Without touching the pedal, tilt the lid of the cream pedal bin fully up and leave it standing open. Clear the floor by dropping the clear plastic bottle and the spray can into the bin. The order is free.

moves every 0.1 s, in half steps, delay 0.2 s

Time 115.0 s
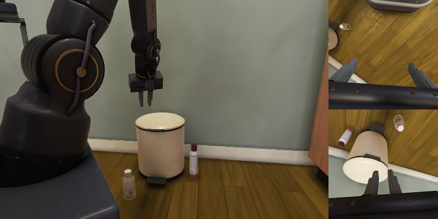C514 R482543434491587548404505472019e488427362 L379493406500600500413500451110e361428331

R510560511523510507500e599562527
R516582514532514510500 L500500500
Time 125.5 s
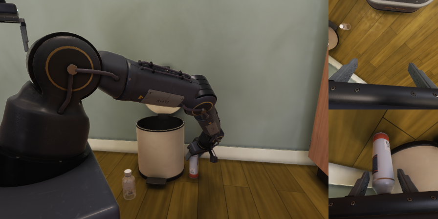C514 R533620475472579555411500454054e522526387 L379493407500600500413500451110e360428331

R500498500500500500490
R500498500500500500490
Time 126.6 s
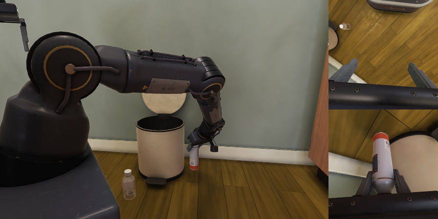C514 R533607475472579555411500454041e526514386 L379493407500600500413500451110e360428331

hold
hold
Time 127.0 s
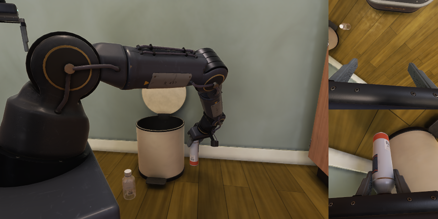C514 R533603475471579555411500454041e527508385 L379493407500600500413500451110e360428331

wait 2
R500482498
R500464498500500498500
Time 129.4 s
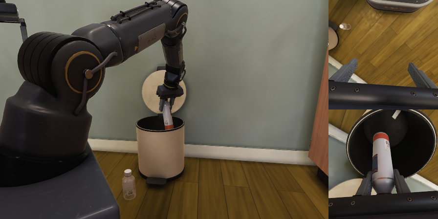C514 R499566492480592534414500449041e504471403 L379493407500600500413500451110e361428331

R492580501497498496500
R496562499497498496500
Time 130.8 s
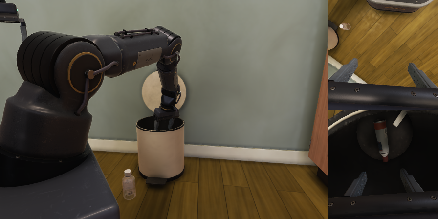C514 R497591493482594529414500448072e500491411 L379493407500600500413500451110e361428331

R500494498
R499480496
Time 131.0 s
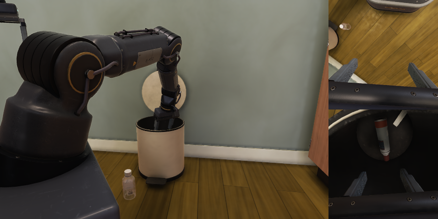C514 R497591493482594529414500448072e500491411 L379493407500600500413500451110e361428331

R501462492
R495440478
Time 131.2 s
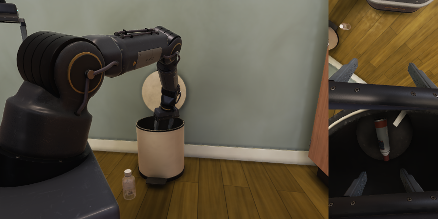C514 R496590492482594529414500448072e500491411 L379493407500600500413500451110e361428331

R487426463500504500500
R474424445500510500500e503402461
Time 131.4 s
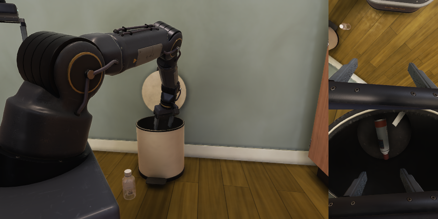C514 R496586491482594529414500448072e500487411 L379493407500600500413500451110e361428331

R464430428500516500500
R454446414500522500500
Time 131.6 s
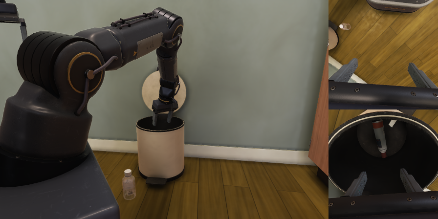C514 R495578487483594530413500450072e501479408 L379493407500600500413500451110e361428331

R449464408500524500503
R444484403498524500500
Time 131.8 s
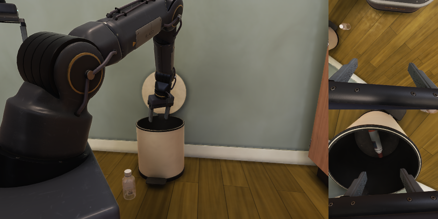C514 R490571479485594531410500456072e500467403 L379493407500600500413500451110e361428331

R442498403498526500504
R440514405500528500500
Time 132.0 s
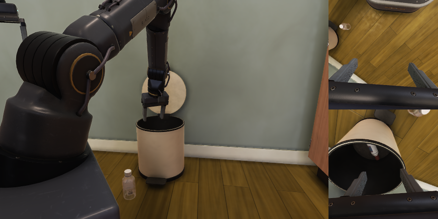C514 R485568469488594533407500464072e497457399 L379493407500600500413500451110e361428331

R443526409500528500500
R443542413498528500500
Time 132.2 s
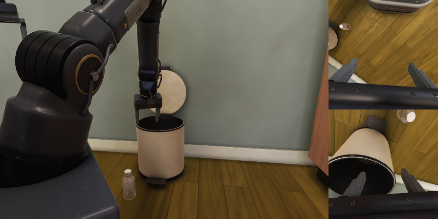C514 R478569460491594534404500474076e491450397 L379493407500600500413500451110e361428331

R446552417498528500503
R451562424500526500500
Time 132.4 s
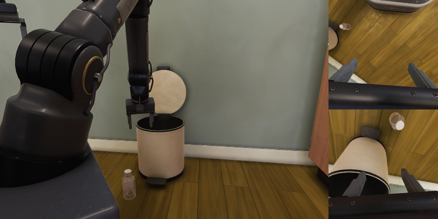C514 R472572450494594534401500484076e482446398 L379493407500600500413500451110e361428331

R456572431500526500500
R462586443500526500500
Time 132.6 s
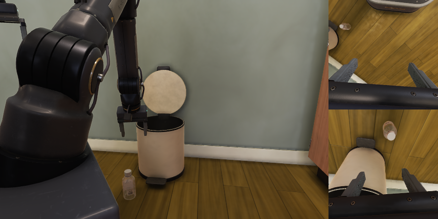C514 R467578442498594534400500494079e472447402 L379493407500600500413500451110e361428331

R468592458500524498500
R478586475500520498500
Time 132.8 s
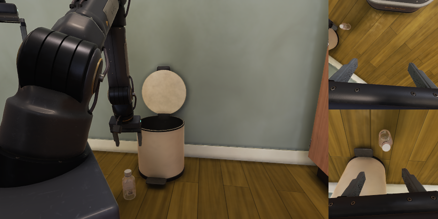C514 R462587435501594534400500504079e463452408 L379493407500600500413500451110e361428331

R484576488500514500500
R494556499500510502500
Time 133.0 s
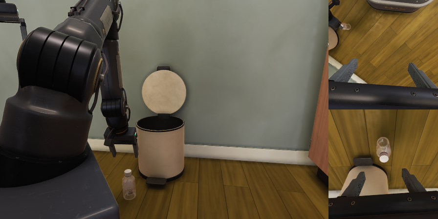C514 R459597431504594534401500512079e455461414 L379493407500600500413500451110e361428331

R498532502
R500514502500502500500
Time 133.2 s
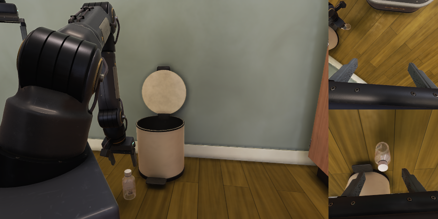C514 R458604431506594534401500517079e451470418 L379493407500600500413500451110e361428331

hold
hold
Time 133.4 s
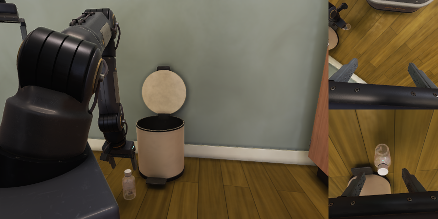C514 R458607431506594534402500518079e451474420 L379493407500600500413500451110e361428331

hold
R501512504500500500497
R501528510
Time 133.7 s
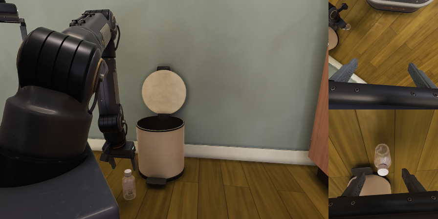C514 R458607431506594534402500518079e450475420 L379493407500600500413500451110e361428331

R504548516
R505560520502500500497
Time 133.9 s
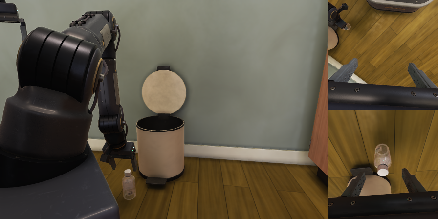C514 R458609432506594533402500518078e451475420 L379493407500600500413500451110e361428331

R507570523
R505570523500500500497
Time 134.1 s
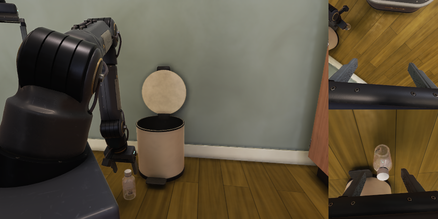C514 R459615434506594533402500518073e451480422 L379493407500600500413500451110e361428331

R505562522
R502546516500500500497
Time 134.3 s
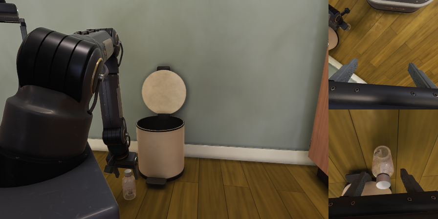C514 R459623436507594534402500519070e451488423 L379493407500600500413500451110e361428331

R502528512
R501516508502500500496
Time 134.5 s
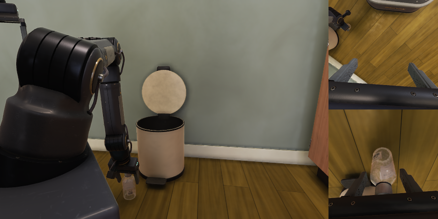C514 R460629438506594533402500519067e452495424 L379493407500600500413500451110e361428331

R500506502
R500500500500500500500
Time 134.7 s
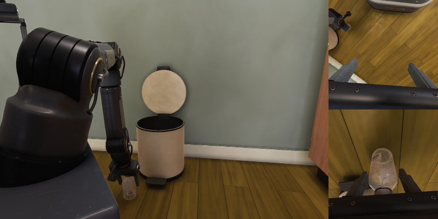C514 R460632439507594533402500519063e452498425 L379493407500600500413500451110e361428331

R500498500
R500498500500500500497
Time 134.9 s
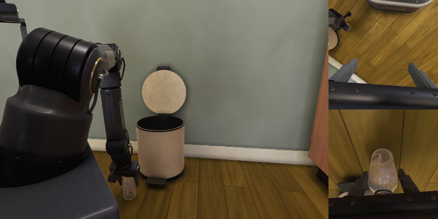C514 R460632440507594534402500519063e452499425 L379493407500600500413500451110e361428331

hold
R500498500500500500497
